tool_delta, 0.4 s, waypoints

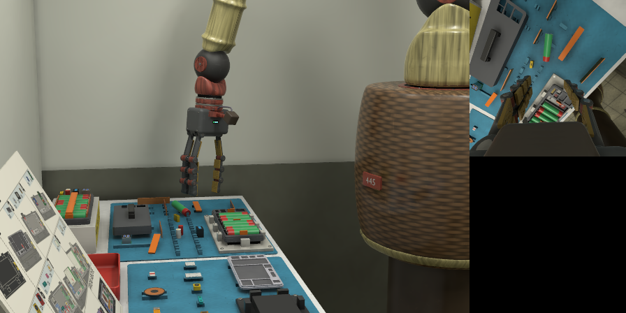R -72 363 1574, -7 99 -7, 71 10 70, 70. Base. Camera 1270, 0 18 98, 100 0 0

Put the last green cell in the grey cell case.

R527500502503510582500 B500500500
